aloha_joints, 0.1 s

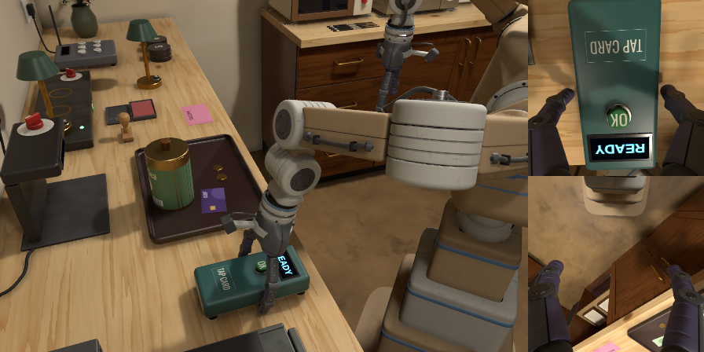R joints 131 -11 -89 88 -84 38 102, 283 15 172, 0 0 -100, 0 100 0, 126, tips 0 -74 146, 0 74 147. L joints -38 118 28 110 -67 -1 -96, 377 509 28, 20 19 -96, 70 -71 1, 109, tips 0 64 146, 0 -62 147. Torso joints 473. Camera 131 963 622, 36 -73 -58, -90 -44 0
[-0.662, 2.065, 0.497, 1.921, -1.167, -0.012, -1.674, 0.87, 0.000, 0.064, 0.146, 0.000, -0.062, 0.147, 2.281, -0.192, -1.548, 1.544, -1.462, 0.670, 1.780, 1.00, 0.000, -0.074, 0.146, 0.000, 0.074, 0.147, 0.473]

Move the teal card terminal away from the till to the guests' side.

[-0.648, 2.066, 0.497, 1.919, -1.177, -0.001, -1.677, 0.86, 0.000, 0.063, 0.146, 0.000, -0.063, 0.147, 2.281, -0.191, -1.548, 1.544, -1.462, 0.670, 1.780, 1.00, 0.000, -0.074, 0.146, 0.000, 0.074, 0.147, 0.473]
